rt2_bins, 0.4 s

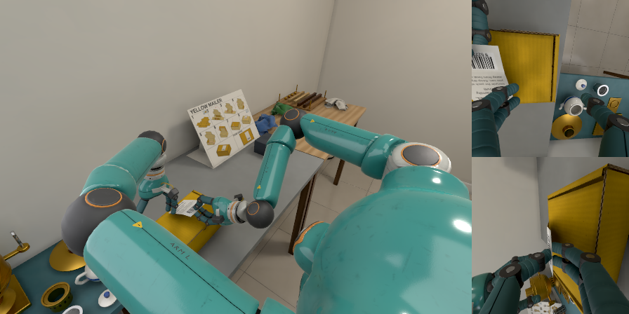R 526 -20 130, 90 11 -42, -42 -6 -91, 0, tips 0 -5 144, 12 6 146, -12 7 146. L 581 93 143, -3 14 -99, -11 98 14, 96, tips 0 57 146, 12 -56 146, -12 -56 147. Base. Camera 91 332 679, 53 -65 -54, -77 -64 2

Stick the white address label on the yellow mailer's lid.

0 128 126 113 124 161 129 255 128 128 128 128 128 128 128 128 128 132 95 104 128 128 128 62 128 128 128 128 128 128 128 128 128 128 128 128
